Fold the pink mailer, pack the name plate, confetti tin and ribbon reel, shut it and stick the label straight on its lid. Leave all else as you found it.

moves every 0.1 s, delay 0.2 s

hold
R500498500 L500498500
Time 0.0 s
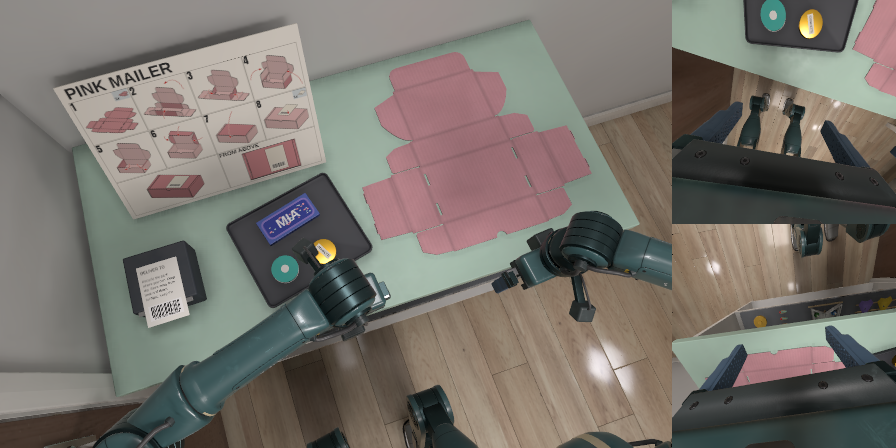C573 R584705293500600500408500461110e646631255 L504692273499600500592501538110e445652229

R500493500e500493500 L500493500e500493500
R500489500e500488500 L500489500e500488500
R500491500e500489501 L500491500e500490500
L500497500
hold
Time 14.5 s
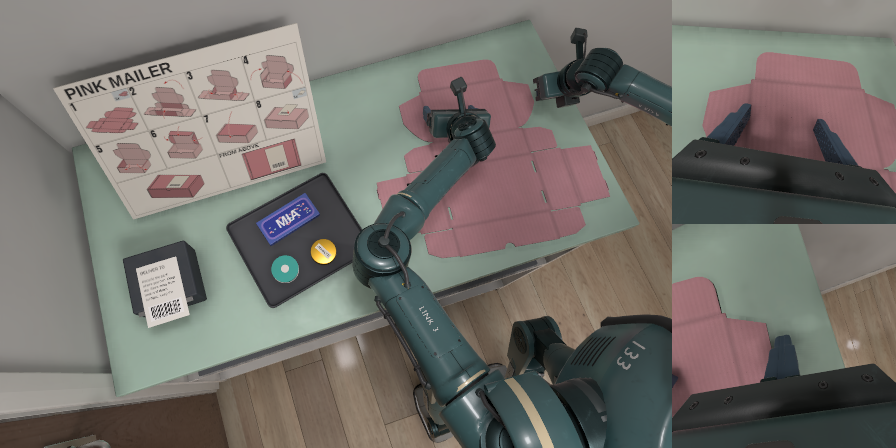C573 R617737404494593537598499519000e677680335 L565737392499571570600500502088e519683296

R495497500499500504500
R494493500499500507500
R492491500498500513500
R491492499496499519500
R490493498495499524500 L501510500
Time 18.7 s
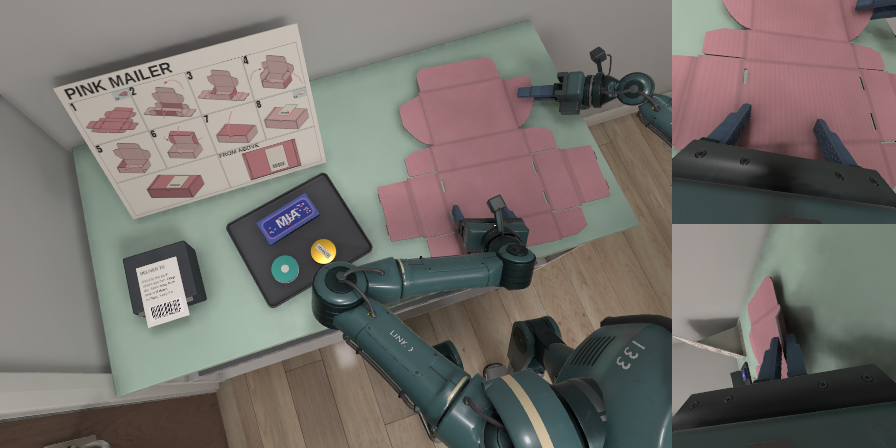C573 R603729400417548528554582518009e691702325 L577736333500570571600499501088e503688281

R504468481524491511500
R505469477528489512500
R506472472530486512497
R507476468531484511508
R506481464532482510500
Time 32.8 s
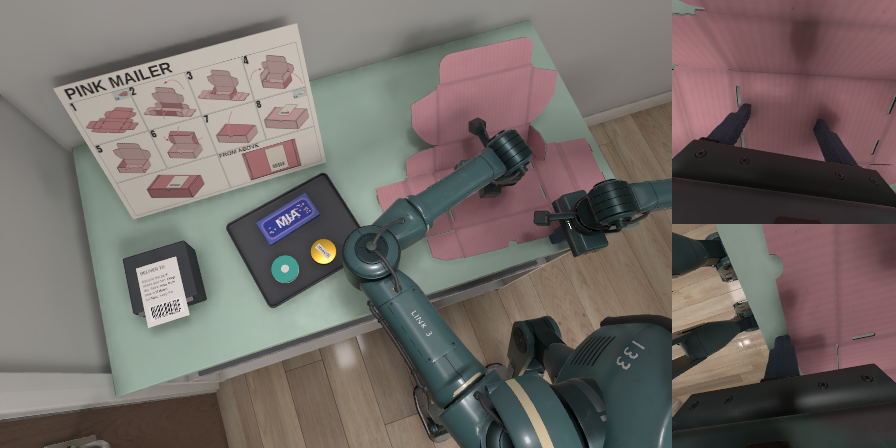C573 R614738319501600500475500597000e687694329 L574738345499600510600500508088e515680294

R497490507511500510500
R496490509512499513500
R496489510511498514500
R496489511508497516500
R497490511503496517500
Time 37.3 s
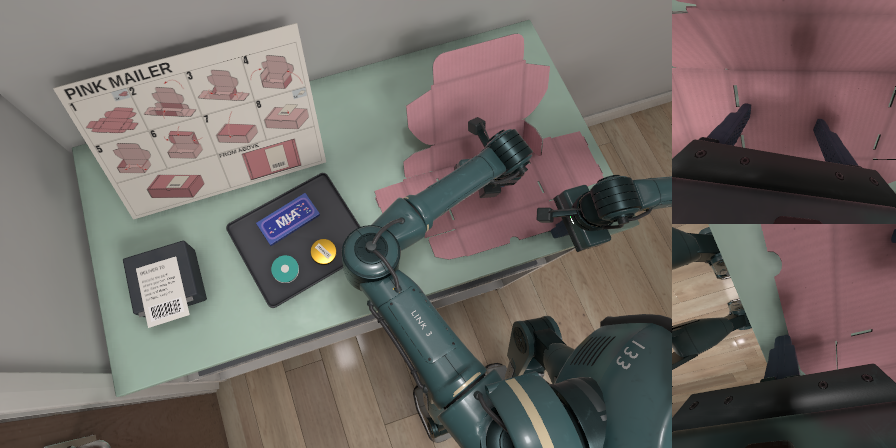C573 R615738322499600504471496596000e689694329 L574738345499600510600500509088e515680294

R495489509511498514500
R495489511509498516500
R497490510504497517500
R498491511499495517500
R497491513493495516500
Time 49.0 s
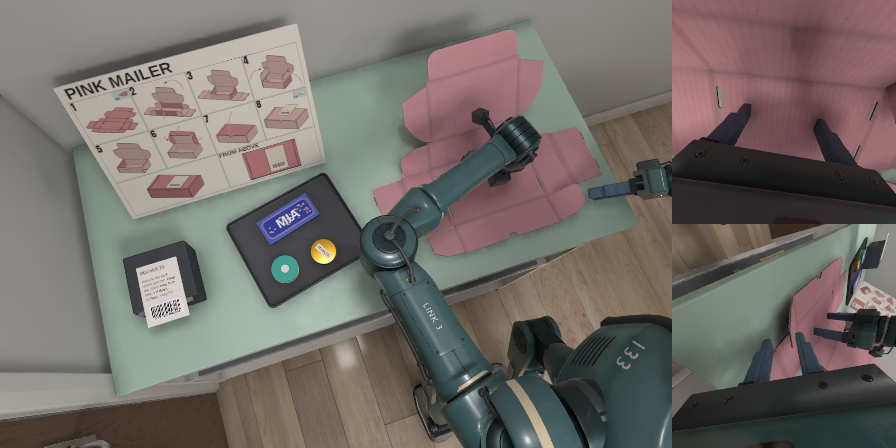C573 R632730340420560503440422480032e735681296 L578738351498600509598500519088e521679298

hold
hold
hold
R487502496
R476504493500500500486e492507512
R475504493e491507513
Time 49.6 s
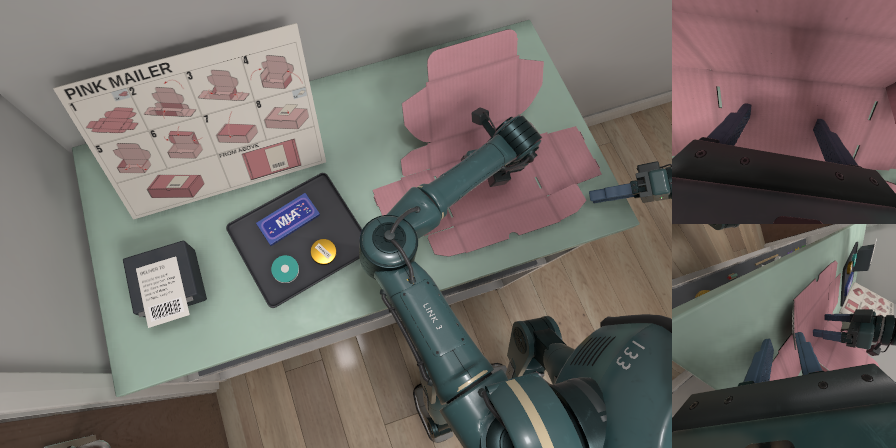C573 R633731339418557501444420481032e735682295 L578738351498600509598500519088e521679298

R481504495499501500482e492507510
R486505497497501499500e492505510
R489504498495500499490e492504510
R494503500496500499500e495503506
hold
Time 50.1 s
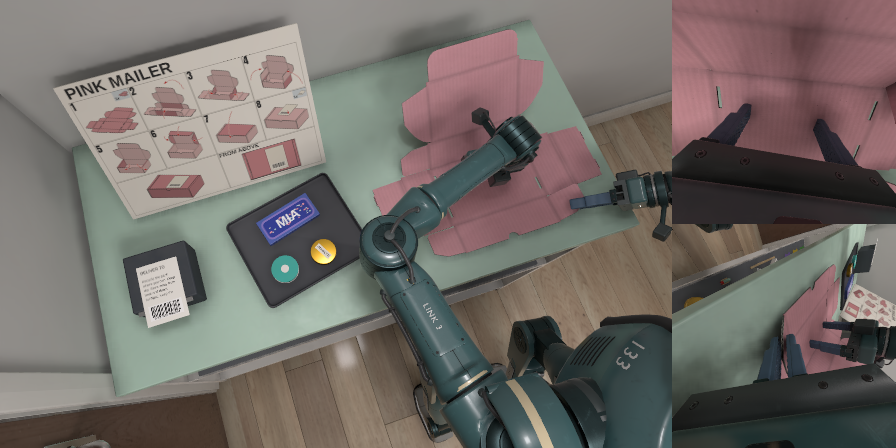C573 R622733336418557501443419483009e731685301 L578738351498600509598500519088e521679298

hold
R498503501498500499500
R499503502492500498500
R499503503485501498500
R499502504478502498500
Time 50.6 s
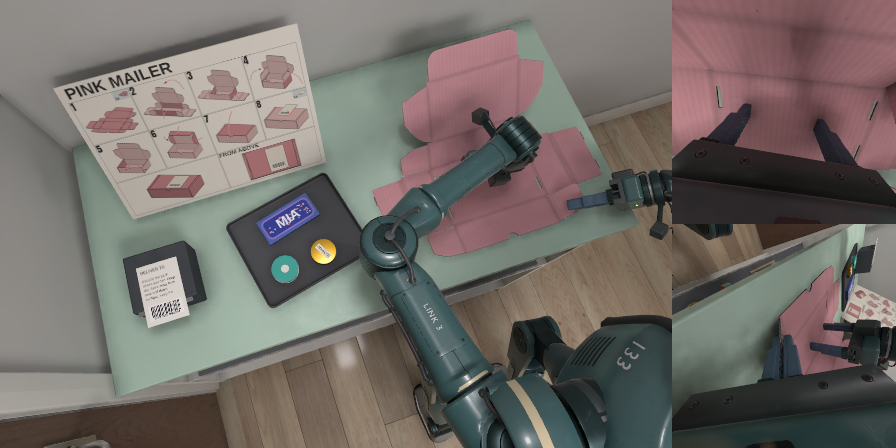C573 R621733335419558498443419486002e730686302 L578738351498600509598500519088e521679298

R499501505473504498500
R499500506469507497500
R498500507466511497500
R498501507464515497500
R497501508463519495500
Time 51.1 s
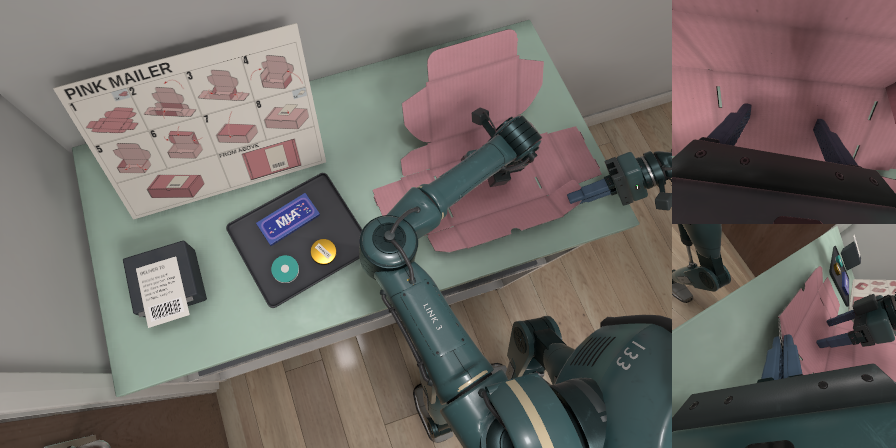C573 R621730338418553477443422524002e726688306 L578738351498600509598500519088e521679298

R496501508462523493500
R496502507462526491500
R496502506463527488500e504488501
R496502506463527485500e502485504
R495502505463527483500e501482506
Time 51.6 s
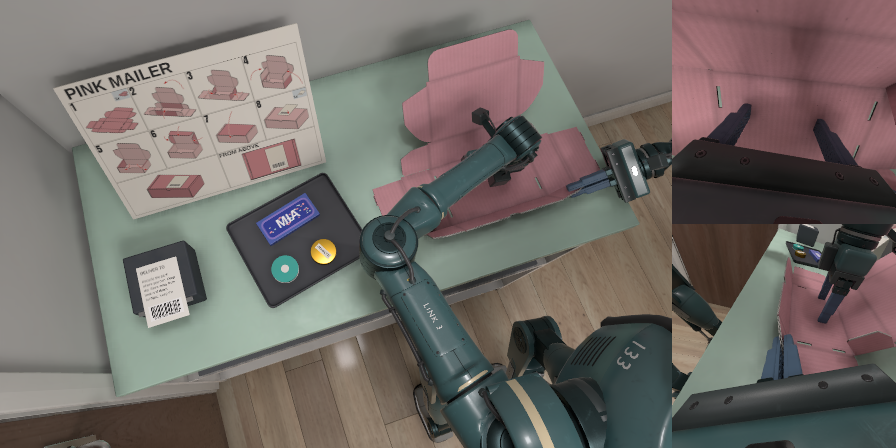C573 R620729342412542477460462583003e724690308 L578738351498600509598500519088e521679298

R495502504469524484500
R497502499496506496500
R499503494524486509514
R499502493539478514500
R501502495542479513516
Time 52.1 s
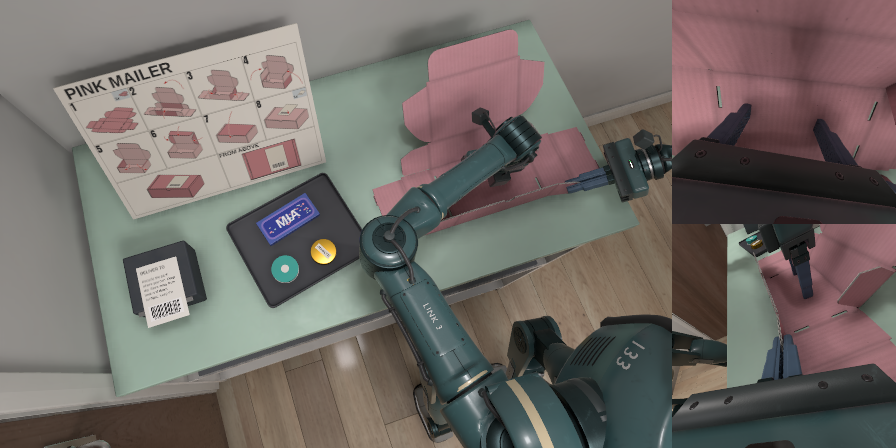C573 R620729344414549487484498599002e725684309 L578738351498600509598500519088e521679298

R522501501535487510500
R543501504524495507500
R535500503512499504500
R514500502504500502500
hold
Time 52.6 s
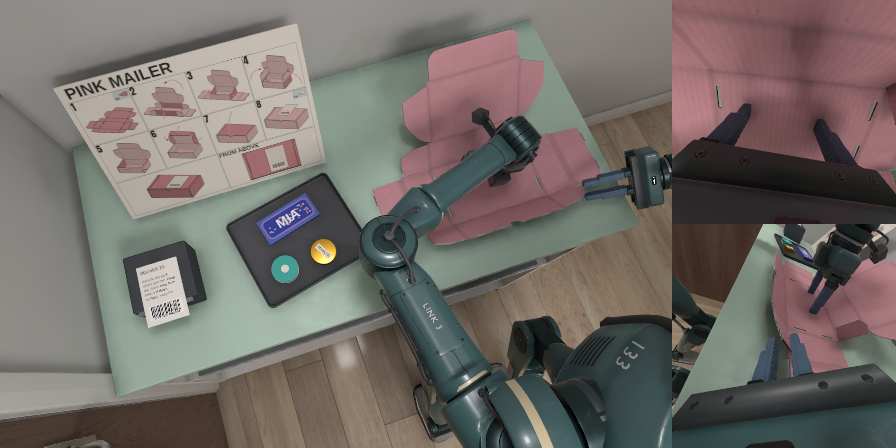C573 R631729343408540492468440573018e732687299 L578738351498600509598500519088e521679298

hold
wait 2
R501503489492506490482
R502504478485512480500
R498502477485513478500e506477498
R493503481489512480500
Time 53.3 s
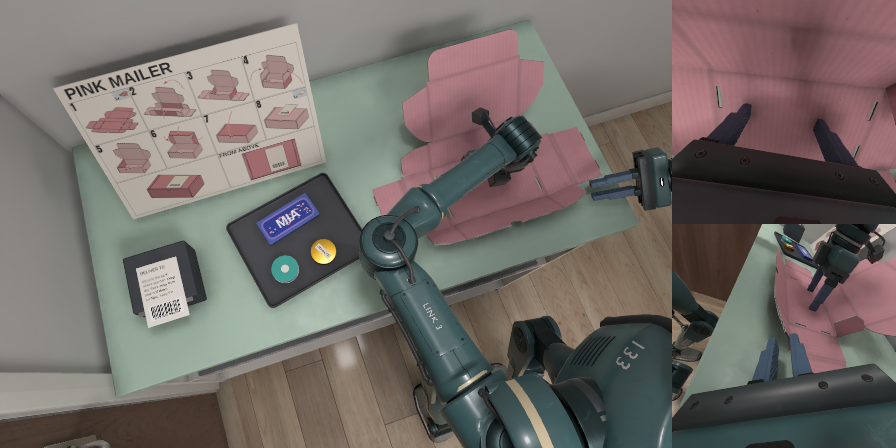C573 R632730341410543493467444576013e734684296 L578738351498600509598500519088e521679298

R487503484493511481500
R478503486498510481500
R470502491503508482500
R464500499505507482500
R462498507504507482500
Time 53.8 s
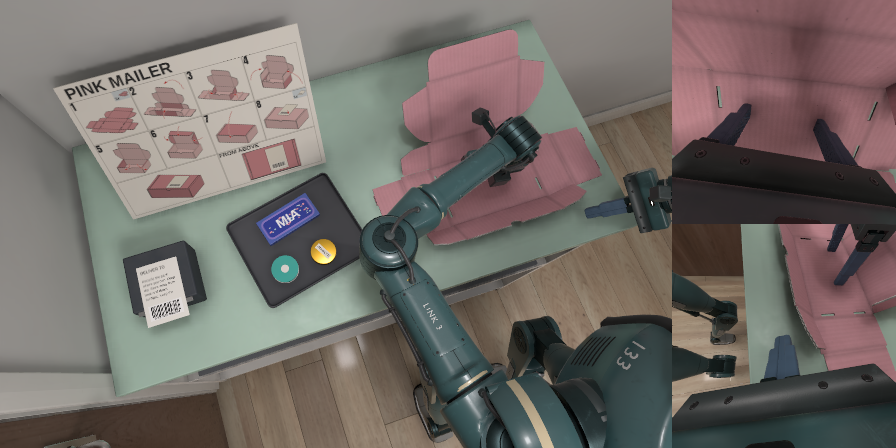C573 R627731329431573501469469590000e733678301 L578738351498600509598500519088e521679298

R472496512501505488500
R486496514496502495500
R495496516490500501500
R496496516486498505500
R496497517483498508500
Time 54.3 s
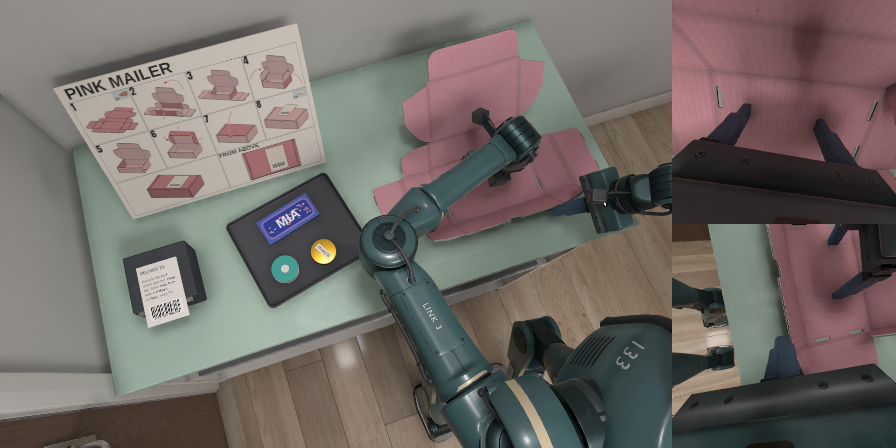C573 R612729331452587509469474592000e713682321 L578738351498600509598500519088e521679298

R495498518482499509500
R494498519484500510500
R494498518488500510500
R494500519494500507500
R493504520
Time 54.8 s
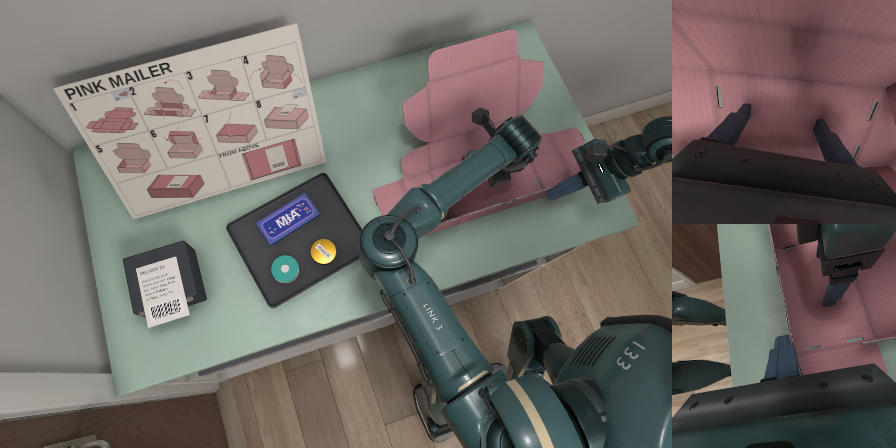C573 R609727339442579483468497595000e711684322 L578738351498600509598500519088e521679298

R493508520
R494512519
R496510513
hold
R504500497e509495496
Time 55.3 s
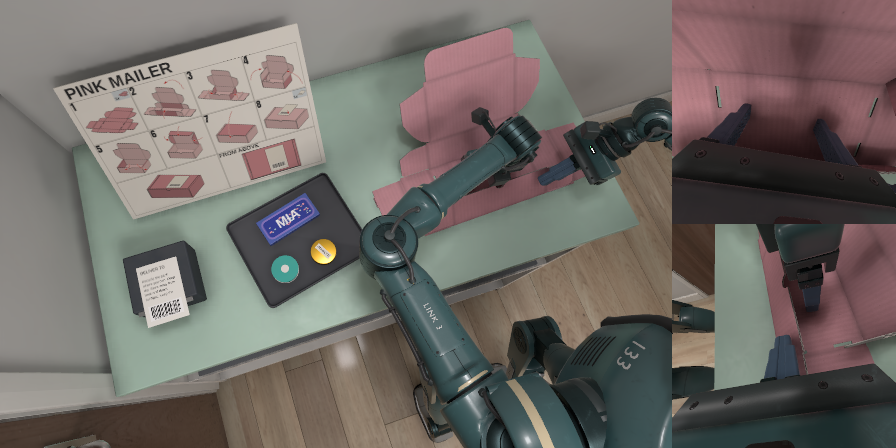C573 R606728347438575478468501595000e706687324 L578738351498600509598500520088e521679298

R511495486501501502500
R521499480507501506500
R529507482514501510500
R539512491518500511500
R544513501518499508500
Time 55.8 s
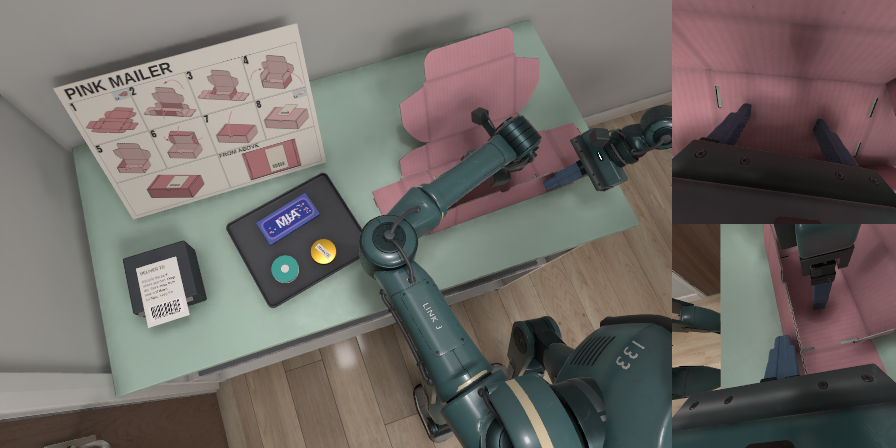C573 R610728342435574482468495595000e713686320 L578738351498600509598500520088e521679298

R533510504512500504500
R514504503
hold
hold
R500500509501498501510
